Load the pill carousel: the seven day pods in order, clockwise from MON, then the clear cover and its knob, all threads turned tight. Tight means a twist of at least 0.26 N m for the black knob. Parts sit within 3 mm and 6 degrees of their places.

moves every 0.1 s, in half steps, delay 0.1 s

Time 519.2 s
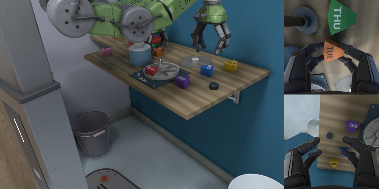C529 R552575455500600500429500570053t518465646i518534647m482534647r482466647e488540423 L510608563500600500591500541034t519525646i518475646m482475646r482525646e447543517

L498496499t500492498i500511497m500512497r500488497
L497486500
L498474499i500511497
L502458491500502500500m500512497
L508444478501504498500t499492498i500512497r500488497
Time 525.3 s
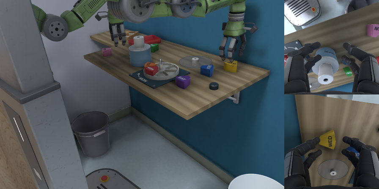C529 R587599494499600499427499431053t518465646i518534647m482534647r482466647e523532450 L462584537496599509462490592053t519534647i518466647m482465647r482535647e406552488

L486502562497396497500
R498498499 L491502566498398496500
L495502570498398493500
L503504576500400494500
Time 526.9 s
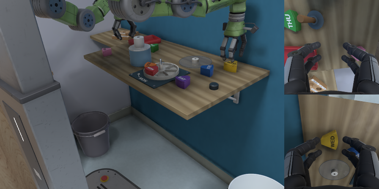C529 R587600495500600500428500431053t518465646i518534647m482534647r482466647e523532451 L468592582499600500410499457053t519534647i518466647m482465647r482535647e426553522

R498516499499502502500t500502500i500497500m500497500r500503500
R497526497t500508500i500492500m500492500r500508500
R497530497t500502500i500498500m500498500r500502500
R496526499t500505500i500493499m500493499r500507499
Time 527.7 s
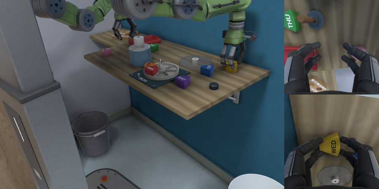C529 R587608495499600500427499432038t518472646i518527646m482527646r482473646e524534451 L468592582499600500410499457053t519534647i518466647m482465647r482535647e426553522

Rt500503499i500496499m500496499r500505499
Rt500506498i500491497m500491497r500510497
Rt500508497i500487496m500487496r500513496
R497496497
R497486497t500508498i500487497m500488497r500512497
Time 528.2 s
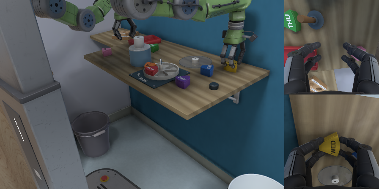C529 R587608495499600500427499432033t519475646i518524646m482524645r482476646e524534451 L468592582499600500410499457053t519534647i518466647m482465647r482535647e426553522

R497474500i500488497
R490454502501502498500 L498498499
R476440503501506498500
R447442509500520497500
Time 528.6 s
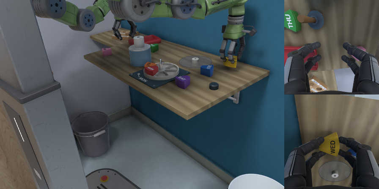C529 R586601495500600500426500432032t519476646i518523646m482523646r482476646e523533451 L468592582499600500410499457053t519534647i518466647m482465647r482535647e426553522

R418454519500538497500
R401468523503554497500
R397478524502568494500
R398488523502578491500
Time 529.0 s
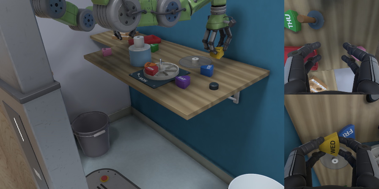C529 R568591499504600501409504459032t519476646i518523646m482523646r482476646e510538448 L468592582499600500410499457053t519534647i518466647m482465647r482535647e427553522

R404494522502584491500
R404496522499586492500
R405496524497586492500
R405498524497586492500
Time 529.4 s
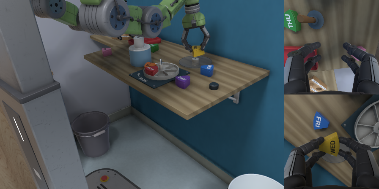C529 R548590505512599497403512521032t519476646i518523646m482523646r482476646e496545446 L468592582499600500410499457053t519534647i518466647m482465647r482535647e427553522

R404498522495586493500
R401498523492582493500
R400496527494576495500e472474529 Le502502501
R398496526495562496500e473464525 Le502504501
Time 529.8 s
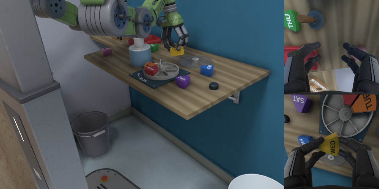C529 R526589510513598485435520573032t519476646i518523646m482523646r482476646e488546450 L468592582499600500410499457053t519534647i518466647m482465647r482535647e427553522

R401500523494548498500e473466522 Le502504501
R419508517496530499500e478478516 Le502504501
R441514513499514502500e484490510 Le503504503
R469520505e492500503 Le498496499
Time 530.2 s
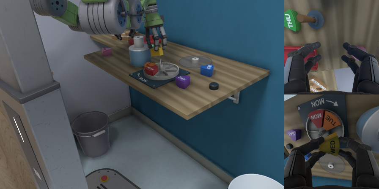C529 R507590515510597478461524589032t519476646i518523646m482523646r482476646e482539454 L468592582499600500409499457053t519534647i518466647m482465647r482535647e427554522

R490522499502502501500e498508499
Re501508498
R501504496
hold
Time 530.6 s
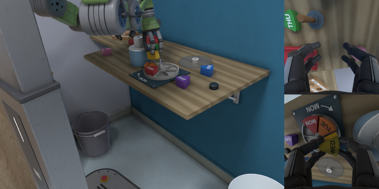C529 R504594516509597478462523590032t519476646i518523646m482523646r482476646e480540454 L468592582499600500409499457053t519534647i518466647m482465647r482535647e427554522

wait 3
L500498497
R503498497
hold
R500498497
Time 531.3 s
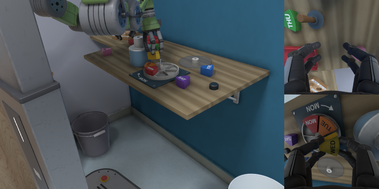C529 R505594515509597478462523590032t519476646i518523646m482523646r482476646e480540454 L468592582499600500410499457053t519534647i518466647m482465647r482535647e427554522

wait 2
R500506494
R501516493500498500500
R501526493
R501530496
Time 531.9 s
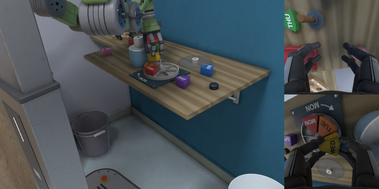C529 R505596515509597478462523589032t519476646i518523646m482523646r482476646e480541454 L468592582499600500410499457053t519534647i518466647m482465647r482535647e427554522

R500524497
R497516500
R496514502
R497516503498500499500
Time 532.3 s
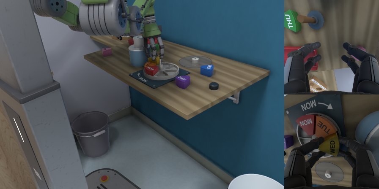C529 R505601515508598480461522590031t519475646i518522646m482523645r482476646e480545453 L468592582499600500410499457053t519534647i518466647m482465647r482535647e427554522

R496516502497496497500t499505499i500494498m500493498r500508498
R494516500495492496500t499500500i500501500m500501500r500501500
R493514499493486496500t499495501i500507501m500507501r500494501
R490514496493482496500t499497500i500506500m500506501r500496500
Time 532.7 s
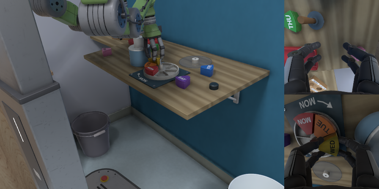C529 R505601515509598483457519588033t519474646i518523646m482523646r482475646e480546452 L468592582499600500410499457053t519534647i518466647m482465647r482535647e427554522

R487514497493480496500t499492500i500512500m500510501r500492500
R490504499494480495500t499497500i500509500m500503500r500496500
R493502496495482496500t499491500i500515500m500507500r500492500
R493502496497486497500t500491500i500515499m500506500r500492499
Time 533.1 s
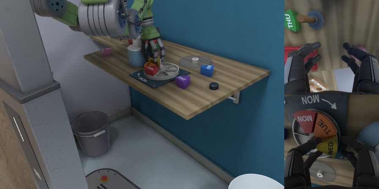C529 R504603515512598482445522580046t518468646i518530647m482531646r482467647e479547451 L468592582499600500410499457053t519534647i518466647m482465647r482535647e427554522

Rt500491500i500514499r500492499
Rt500498500m500505500r500497500
Rt500502500m500504500r500501500
Rt500504500i500502500m500501500r500503500
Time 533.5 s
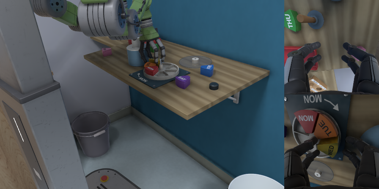C529 R503604515514597482441523578067t518460646i518543646m482537647r482460646e478547450 L468592582499600500410499457053t519534647i518466647m482465647r482535647e427554522

Ri500500501r500503500
Ri500498500
Rt500496500i500502500m500504500r500497500
Rt500493500i500502500m500508500r500494500
Ri500501500m500509500r500493500
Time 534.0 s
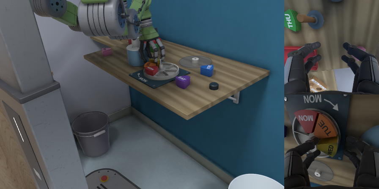C529 R503604515514597481441523578064t518463646i518543646m482538647r482461646e478546451 L468592582499600500410499457053t519534647i518466647m482465647r482535647e427554522

Rm500508499r500496500
Rm500506499r500499500
hold
Rm500503500
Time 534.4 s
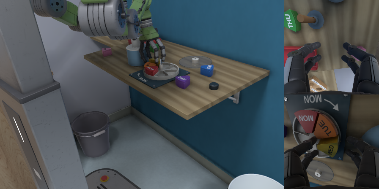C529 R503604515514597481442523578072t518456646i518544646m482545646r482456646e478547451 L468592582499600500410499457053t519534647i518466647m482465647r482535647e427554522

Rm500501500
hold
Rt500497500i500503500m500503500r500497500
Rt500494500i500505500m500506500r500494500
Rm500506500r500495500
Rm500505500
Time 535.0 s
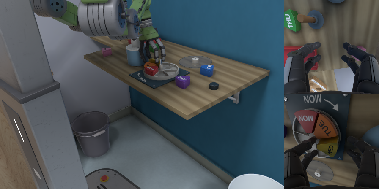C529 R503604515514597481442523578076t518454646i518546646m482549647r482454646e478546451 L468592582499600500410499457053t519534647i518466647m482465647r482535647e427554522

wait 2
Rm500500499
hold
Rm500499500
Rm500499500
hold
Rt500502500i500498500m500496500r500502500
R503498497500504506500i500496500r500504500
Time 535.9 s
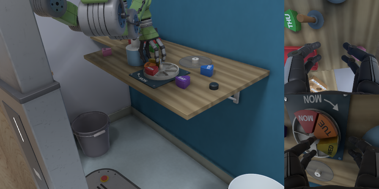C529 R503604515514597481441523578082t518451646i518549646m482551646r482451646e478546451 L468592582499600500410499457053t519534647i518466647m482465647r482535647e427554522

R505498497501512511500t500506500i500490500m500490500r500510500
R508498497500516516500t500510500i500485500m500486500r500515500
R510498498500520518500t500503500i500496500m500496500r500503500
R511498499501520520500m500498500r500499500
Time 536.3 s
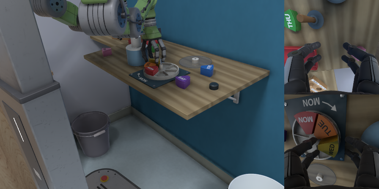C529 R504603515503598480447518583064t518458646i518538646m482540646r482462646e481546452 L468592582499600500410499457053t519534647i518466647m482465647r482535647e427554522

R510498498501520520500t500503500i500501500m500498500r500499500
R508498497501518517500i500494500m500494500r500507500
R507498498502514513500t500502500i500498500m500498500r500502500
R503500497502508507500t500501500i500498500m500498500r500502500
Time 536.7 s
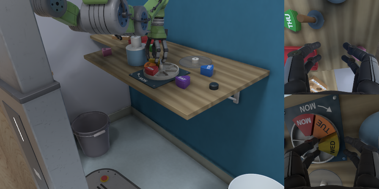C529 R506603515487598482458511590060t518461646i518537646m482538646r482463647e485545454 L468592582499600500410499457053t519534647i518466647m482465647r482535647e427554522

R500498497t500501500i500502500m500501500r500498500
hold
Rt500502500i500497500m500497500r500503500
Rt500507500i500491500m500492500r500509500
Rt500512500i500488500m500488500r500512500
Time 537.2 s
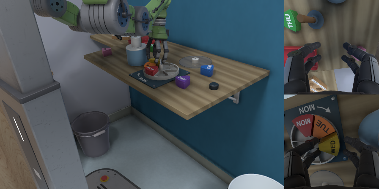C529 R506603515485597483459510591059t518462646i518537646m482537646r482463647e487545454 L468592582499600500410499457053t519534647i518466647m482465647r482535647e427554522

Rt500512500i500489500m500488500r500511500
Rt500505500i500495500m500495500r500505500
Rt500505500i500497500m500496500r500504500
Rt500503499i500496499m500496499r500505499
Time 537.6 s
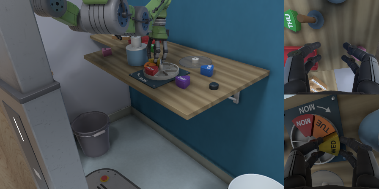C529 R506603515485597483459510591037t518473647i518526647m482526646r482473647e487545454 L468592582499600500410499457053t519534647i518466647m482465647r482535647e427554522

Rt500507498i500491497m500491497r500510497
Rt500509497i500487496m500487496r500513496
hold
Rt500507498m500489497
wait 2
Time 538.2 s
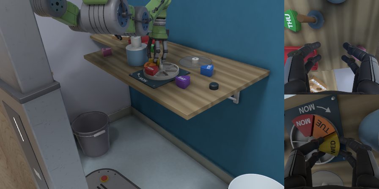C529 R506603515485597483459510591032t519475646i518524646m482524646r482476646e487545454 L468592582499600500410499457053t519534647i518466647m482465647r482535647e427554522

R498494499498498493500
R496488499497498485500
R492484501497500479500
R490484499497500476500
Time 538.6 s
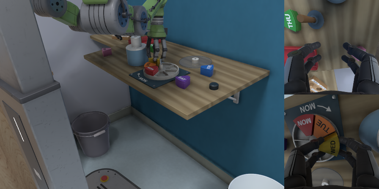C529 R506602515492598481460514590032t519475646i518524646m482524645r482476646e485545454 L468592582499600500410499457053t519534647i518466647m482465647r482535647e427554522

R492484501497498476500e480488501 Le502502501
R493488499497498482500
R496494499498498490500
hold
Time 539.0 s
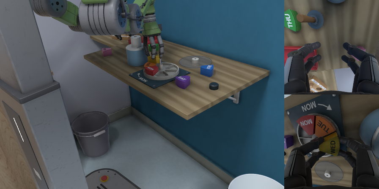C529 R505599515508598479462522590032t519475646i518524646m482524645r482476646e481543453 L468592582499600500410499457053t519534647i518466647m482465647r482535647e427555522

hold
R500498497 Le498492496
hold
hold
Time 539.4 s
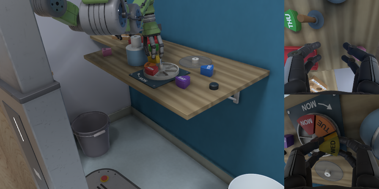C529 R505599516508597479461523589032t519475646i518524646m482524645r482476646e480543454 L468592582499600500410499457053t519534647i518466647m482465647r482535647e427554522

R501502496
R502508494500502497500
R500512494
R498512496
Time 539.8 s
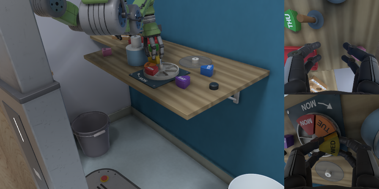C529 R505600515509597479462523590032t519475646i518524646m482524646r482476646e480544453 L468592582499600500410499457053t519534647i518466647m482465647r482535647e427554522

R499510502
R499508502
R498506499500496500500t500504499i500493499m500493499r500508498
R497502497500492500500t499500500i500499500m500500501r500501500
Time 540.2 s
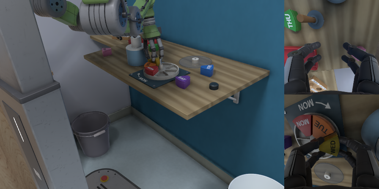C529 R505603515509597479462523589032t519475646i518524646m482524646r482476646e480545454 L468592582499600500410499457053t519534647i518466647m482465647r482535647e427554522

R495500496500486500500t499495501i500506501m500506501r500494501
R495500496500480500500t499496501i500504501m500505501r500496501
R495500496502478501500t500491500i500509500m500509500r500491500
R495500493502480501500t500496500i500503500m500503500r500496500
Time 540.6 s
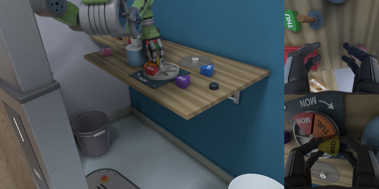C529 R504603515512597480451523584040t518472647i518528647m482528647r482471647e479545453 L468592582499600500410499457053t519534647i518466647m482465647r482535647e427554522

R495500493500484500500t500491500i500507500m500507500r500491500
R498500496500488500500t500495500i500505500m500505500r500495500
R500500497500492500500t500497500m500505500
Rr500499500
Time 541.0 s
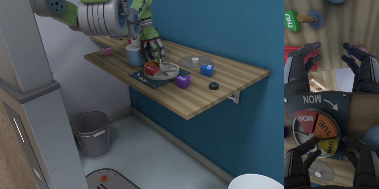C529 R503604515514597481442523578056t518463647i518535647m482535647r482464647e478546451 L468592582499600500410499457053t519534647i518466647m482465647r482535647e427554522

hold
hold
R500488497 L509498505
R501474496t500502500i500499500m500499500r500502500 L522496514
R515460489t500504499i500494499m500494499r500506499 L544494525
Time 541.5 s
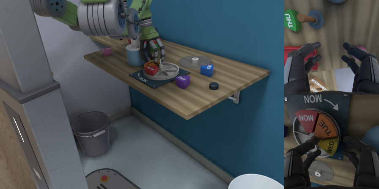C529 R503603515514597482441523578057t518463647i518536647m482536647r482463647e478546451 L468592583499600500409499457053t519534647i518466647m482465647r482535647e427554523

R532454478502496501500t500502500i500499500m500499500r500502500 L568494532501500498500
R559464459503490503500 L591494523
R581474443506484505500 L608494504501498498500
R595484434509476508500m500501500 L607498474
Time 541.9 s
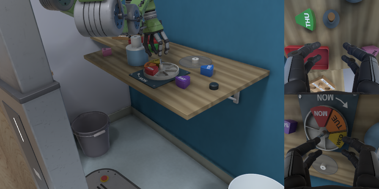C529 R511594510513598484438521576052t518466647i518534646m482534646r482466647e480542447 L482591589499600499410499457053t519534647i518466647m482465647r482535647e437547530

R597490431509470511500e522496456 L593506451
R597494431509468511500e524490466 L564520450
R597496434509468511500 L538530462
R598498436508470509500 L517532480
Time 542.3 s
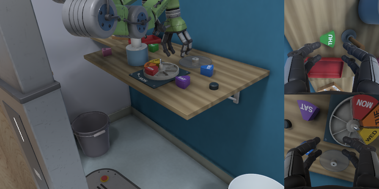C529 R532592496508599494422510562053t518466647i518535647m482535646r482466647e485542436 L503593582499600500410499457053t519534647i518466647m482465647r482535647e448542529

R595498439505474510500 L502528494
R583498444505482507500 L497516500
R568498453503488503500
R547496467500494500500
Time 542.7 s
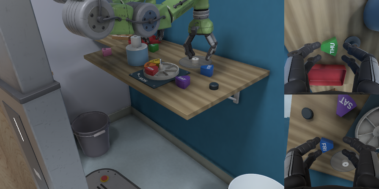C529 R552592483500600500412500547053t518466647i518535647m482535646r482466647e493540434 L505600580500600500410500457053t519534647i518466647m482465647r482535647e448543527

R527496478
R511498491 L497498497
hold
hold
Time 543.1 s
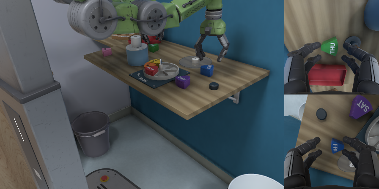C529 R560592478500600500410500544053t518466647i518535647m482535646r482466647e497539433 L505599580500600500410500457053t519534647i518466647m482465647r482535647e448543527

R497498497500500500500
hold
hold
hold
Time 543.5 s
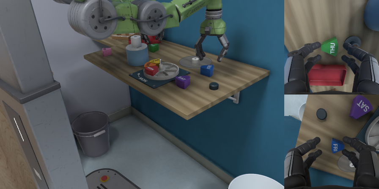C529 R560591478500600500410500544053t518466647i518535647m482535646r482466647e497539433 L505600580500600500410500457053t519534647i518466647m482465647r482535647e448543527

hold
R497500500
R496500502 L496498499
hold
hold
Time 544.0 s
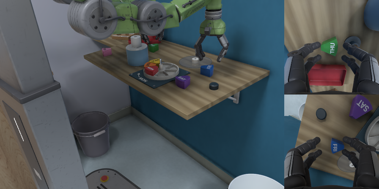C529 R560592478500600500410500544053t518466647i518535647m482535646r482466647e497539433 L505599580500600500410500457053t519534647i518466647m482465647r482535647e448544527

hold
R498498499 L497506500
L497514503501500498500t500497500i500503500m500503500r500497500
L497526503t500492500i500508500m500508500r500491500
L497534500t500499500i500502500m500502500r500498500
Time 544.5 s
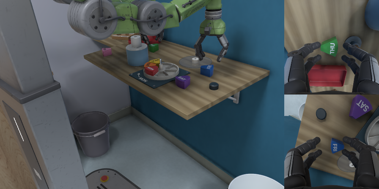C529 R560592478500600500410500544053t518466647i518535647m482535646r482466647e497539433 L505601580500600500410500457052t519534647i518466647m482465647r482535647e448544527

L497528500t500495499i500508499m500508499r500492499
L497514500t500496500i500504500m500504500r500496500
L497506497i500505500m500505500r500495500
Lt500496500i500503500m500504500r500496500
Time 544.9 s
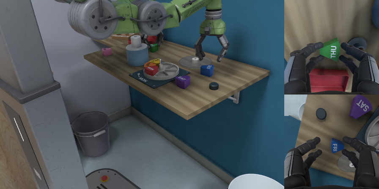C529 R560592478500600500410500544053t518466647i518535647m482535646r482466647e497539433 L505607581500600500410500457039t519528646i518473646m482473646r482527646e448544527

Lt500499499i500504499r500496499
Lt500495499i500509498m500509498r500492498
Lt500492498i500514496m500513496r500487496
Li500512496
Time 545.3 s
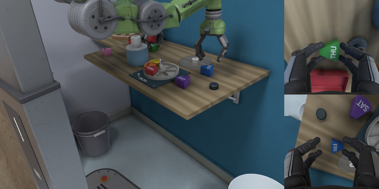C529 R560592478500600500410500544053t518466647i518535647m482535646r482466647e497539433 L505607580500600500410501457035t519526646i518475646m482475647r482525646e448545527

L498496499t500491497i500513496m500513496r500486496
L498486499i500512497
L498472496500502500500m500512497
L499454489500506500500t500491498
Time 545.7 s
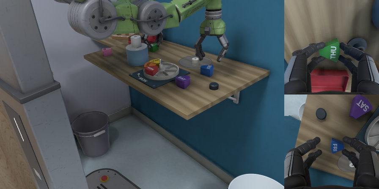C529 R560592478500600500410500544053t518466647i518535647m482535646r482466647e497539433 L505606580500600500410501457031t519524646i518477646m482476646r482524646e448544527

L501440477500512500500
L507444453500536497500
L512456428500562494500
L513468418500580494500
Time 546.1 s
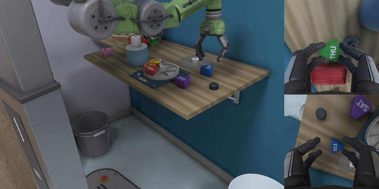C529 R560592478500600500410500544053t518466647i518535647m482535646r482466647e497539433 L506596575502600501405502470031t519524646i518476646m482476646r482524646e447546524

L514478420500592494500
L512488425498598493500
L512492431495598493500
L511494435492598493500
